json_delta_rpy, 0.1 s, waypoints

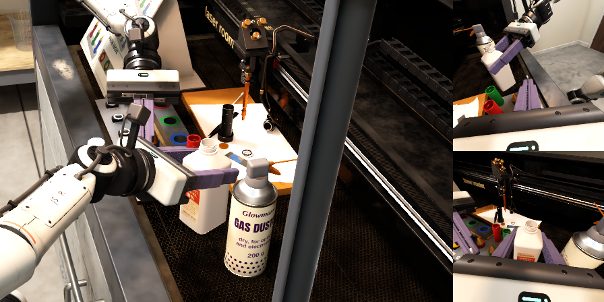R 569 63 106, 64 67 -37, 72 -69 0, 60. L 447 118 73, 14 -88 -45, -99 -16 0, 1. Base. Camera 559 -793 726, 2 82 -57, 100 3 8

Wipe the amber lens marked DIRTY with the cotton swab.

{"right": {"position": {"x": 0.1, "y": 0.4, "z": 0.4}, "rotation": {"roll": 0.0, "pitch": 0.2, "yaw": 0.0}, "grip": 0.38}, "left": {"position": {"x": 14.0, "y": 2.1, "z": -0.8}, "rotation": {"roll": 0.2, "pitch": 0.2, "yaw": -0.1}, "grip": 0.00}, "base": {"forward": -0.4, "left": 0.0, "turn_left": 0.0}}
